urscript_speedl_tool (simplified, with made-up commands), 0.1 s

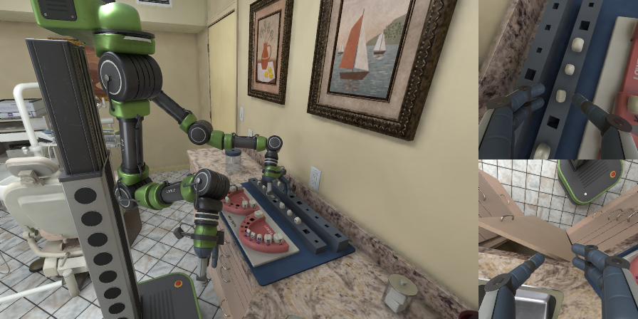R -79 503 446, 0 100 0, 12 0 99, 41, tips 0 -29 146, 12 28 146, -12 28 147. L 202 533 888, 42 88 -24, -79 22 -58, 41, tips 0 29 145, 12 -29 146, -12 -29 146. Base. Camera 634, 0 37 93, 100 -1 0

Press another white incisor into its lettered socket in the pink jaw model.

right: speedl(in_tool([0.000, 0.000, 0.000, 0.00, 0.00, 0.00]), a=5)
right: rq_move(173)
right: set_thumb([0.000, 0.000, 0.000])
right: set_index([0.000, 0.000, 0.000])
right: set_middle([0.000, 0.000, 0.000])
left: speedl(in_tool([0.000, 0.000, 0.000, 0.00, 0.00, 0.00]), a=5)
left: rq_move(173)
left: set_thumb([0.000, 0.000, 0.000])
left: set_index([0.000, 0.000, 0.000])
left: set_middle([0.000, 0.000, 0.000])
set_base([0.000, 0.000, 0.00])
